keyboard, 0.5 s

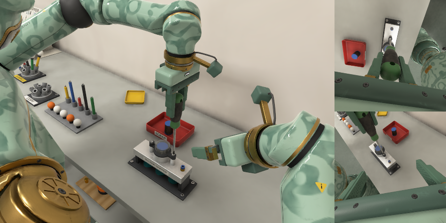R 133 346 379, -28 66 70, 93 0 38, 110. L 38 340 503, 1 100 1, -65 1 -76, 32. Base. Camera 614, 3 57 82, 100 -5 0

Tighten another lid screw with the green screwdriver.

L> d2 w1 e60 x10
